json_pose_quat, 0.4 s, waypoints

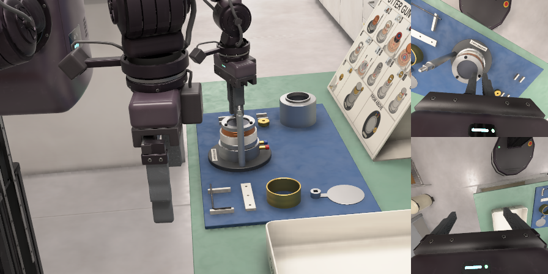R 336 -466 314, 0 0 -100, 0 100 0, 110. L 408 183 110, 0 0 -100, -45 89 0, 12. Base. Camera 426 -1080 672, -6 89 -44, 100 4 -7
{"right": {"position": [0.336, -0.466, 0.314], "rotation": [0.001, 0.000, -1.000, -0.001], "gripper": 0.110}, "left": {"position": [0.408, 0.183, 0.110], "rotation": [0.002, 0.230, -0.973, 0.000], "gripper": 0.012}, "base": [0.000, 0.000, 0.000]}

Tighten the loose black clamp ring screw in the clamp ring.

{"left": {"position": [0.407, 0.183, 0.110], "rotation": [0.002, 0.480, -0.877, 0.000]}}
